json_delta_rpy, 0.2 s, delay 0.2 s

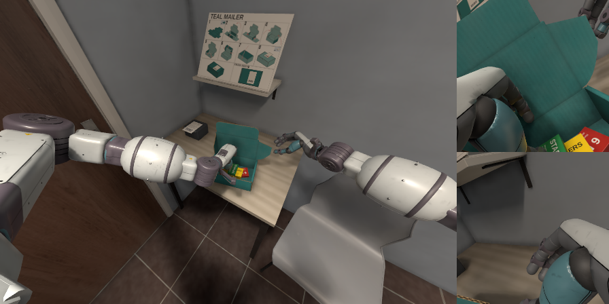R 805 -40 931, 6 79 -61, 100 0 9, 39, tips 21 28 153, 30 88 155, 6 88 155. L 709 164 864, 47 -4 -88, -88 6 -48, 25, tips 22 -28 153, 22 -93 155, 9 -54 93. Base. Head 18 44. Camera 202 23 1426, 69 22 -69, 30 -95 0

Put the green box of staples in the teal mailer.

{"right": {"position": {"x": -19.8, "y": 8.6, "z": -3.5}}, "left": {"position": {"x": 0.0, "y": -0.8, "z": 1.4}, "grip": 0.41, "thumb": {"thumb_x": 0.4, "thumb_y": 2.7, "thumb_z": 0.0}, "index": {"index_x": -1.0, "index_y": -0.7, "index_z": 0.1}}}
